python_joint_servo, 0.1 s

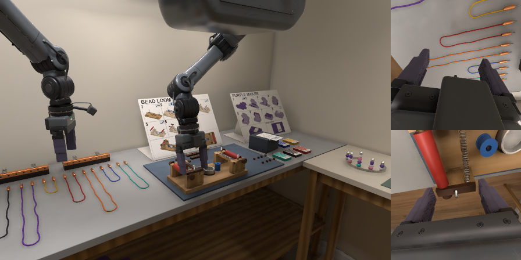R joints 63 9 -123 100 -57 -20 0, 184 -35 93, -24 0 -97, 0 -100 0, 79. L joints 85 51 -130 103 -47 -12 -156, 390 324 160, 0 0 -100, 91 -41 0, 94. Torso joints 776. Base. Camera -459 417 457, 78 -56 -28, -57 -82 2
right.servo_j([1.091, 0.157, -2.154, 1.753, -0.992, -0.341, -0.003])
right.gripper.move(0.079)
left.servo_j([1.484, 0.891, -2.268, 1.790, -0.828, -0.205, -2.720])
left.gripper.move(0.094)
torso.move(0.776)
base.move(0.000, 0.000, 0.000)

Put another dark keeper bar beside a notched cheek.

right.servo_j([1.126, 0.194, -2.118, 1.818, -1.031, -0.350, 0.089])
right.gripper.move(0.082)
